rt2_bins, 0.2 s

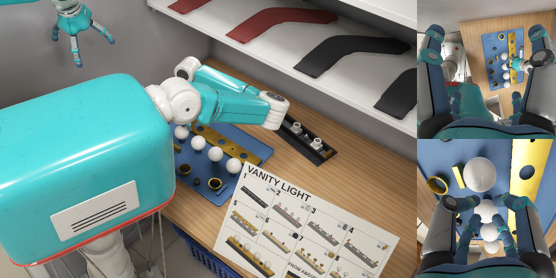R 219 -420 105, -12 5 -99, -53 -85 2, 28, tips 0 -21 123, 20 0 123, 0 21 123, -20 0 123. L 272 -140 511, 32 -19 -93, 78 -50 37, 126, tips 0 73 123, 73 0 123, 0 -73 123, -73 0 123. Base. Camera -698 70 1157, 58 -36 -73, -51 -86 2

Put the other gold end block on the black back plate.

0 121 155 123 130 128 148 198 128 128 128 128 128 128 128 128 128 128 128 128 128 128 128 128 128 128 0 128 128 128 128 128 128 128 128 128 128 128 128 128 128 128
